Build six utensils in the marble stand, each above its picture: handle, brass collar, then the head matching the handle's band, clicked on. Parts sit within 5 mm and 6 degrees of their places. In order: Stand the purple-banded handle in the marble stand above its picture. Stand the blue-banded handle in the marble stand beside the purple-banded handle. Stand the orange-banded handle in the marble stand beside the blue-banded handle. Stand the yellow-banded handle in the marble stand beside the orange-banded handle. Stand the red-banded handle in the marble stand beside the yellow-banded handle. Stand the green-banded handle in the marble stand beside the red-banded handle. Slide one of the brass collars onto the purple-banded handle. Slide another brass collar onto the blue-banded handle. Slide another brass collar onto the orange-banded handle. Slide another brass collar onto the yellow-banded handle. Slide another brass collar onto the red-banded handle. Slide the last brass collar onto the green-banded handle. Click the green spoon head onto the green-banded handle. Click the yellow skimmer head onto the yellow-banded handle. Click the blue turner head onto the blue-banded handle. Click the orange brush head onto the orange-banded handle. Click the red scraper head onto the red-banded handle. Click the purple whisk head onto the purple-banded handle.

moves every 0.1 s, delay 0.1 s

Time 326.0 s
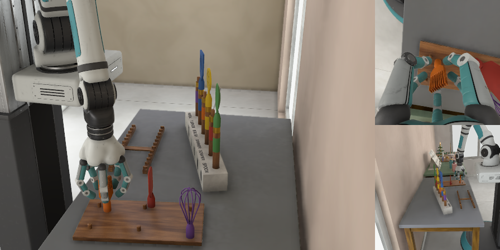C524 R450651490500600500570500429049t500467646i531490646m519526647r481526647l469490646e430496529

hold
hold
Rt500503500i498501500m498496500r502497500l503501500
Rt500507500i494502500m496494500r504494500l506502500
Rt500509500i491503500m494491499r506491499l509503500
Rt500510500i490503500m493491499r507490499l511503500
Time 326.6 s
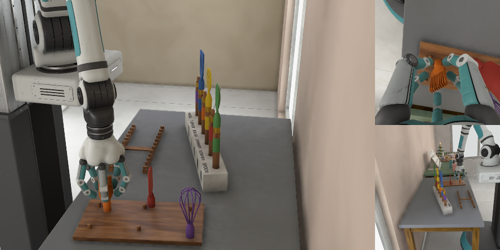C524 R450651490500600500570500429040t500472646i528491646m516522647r484523647l473491647e430496529

Rt500511500i489504500m493490500r507490500l511504500
Rt500504500i496501500m499499500r501499500l504501500
Rt500503497i492503495m496494495r504494495l507503495
Rt500509492i482507487m490485487r511485487l517507487
Rt500517488i474510480m484477480r517476480l526510480
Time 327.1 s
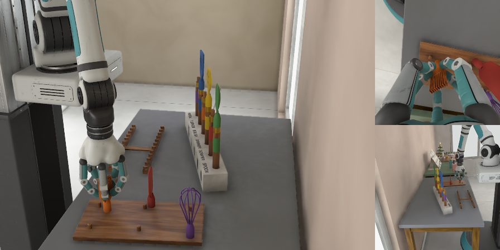C524 R450651490500600500570500429019t500483645i518492646m510515645r489515646l484493645e430496529

Ri475511481m486478481r515477480l523511481
Rt500508495i483511487m490482486r511482485l517510487
Rt500509494i481511485m488480484r512480483l519512484
hold
hold
